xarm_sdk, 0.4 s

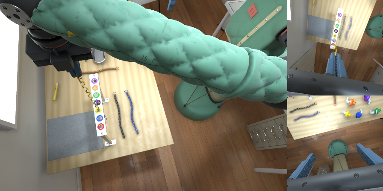R 639 -66 593, 0 0 -100, 0 -100 0, 110. L 999 287 687, 0 0 -100, -100 -1 0, 2. Camera 907 529 1069, -15 -35 -92, -97 22 8
right.set_servo_cartesian([638.6, -65.9, 593.4, 179.9, 0.1, 0.0])
right.set_gripper_position(850)
left.set_servo_cartesian([999.3, 287.1, 687.4, 179.8, 0.2, -89.5])
left.set_gripper_position(15)

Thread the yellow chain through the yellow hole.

right.set_servo_cartesian([638.7, -65.8, 593.4, 179.9, 0.0, 0.0])
left.set_servo_cartesian([998.8, 286.6, 677.9, 179.9, 0.2, -89.5])
left.set_gripper_position(2)
